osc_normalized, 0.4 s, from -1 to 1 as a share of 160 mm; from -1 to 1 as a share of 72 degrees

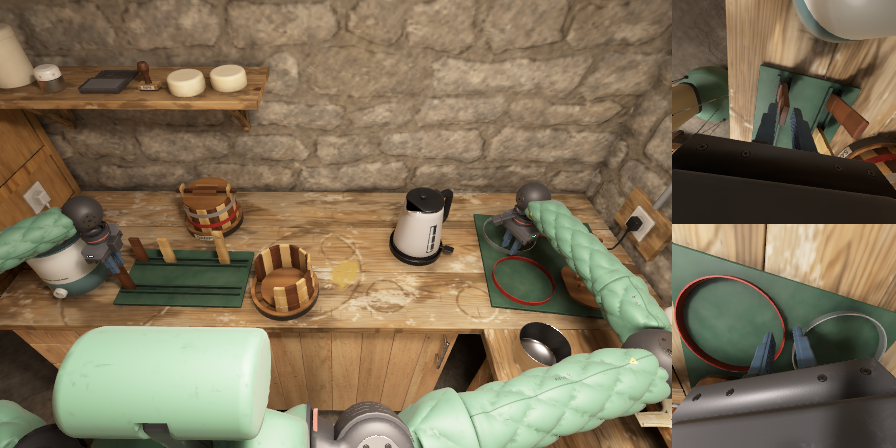R 681 -775 982, 0 0 -100, 95 31 0, 26. L 632 423 1029, 0 0 -100, 100 -9 0, 20. Base. Camera -91 -176 1873, 71 -4 -70, -5 -100 0

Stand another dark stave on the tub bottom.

[0.000, 0.000, 0.000, 0.000, 0.000, 0.000, 0.53, 0.000, -0.001, -0.098, 0.000, 0.000, 0.000, 0.63, 0.000, 0.000, 0.000]
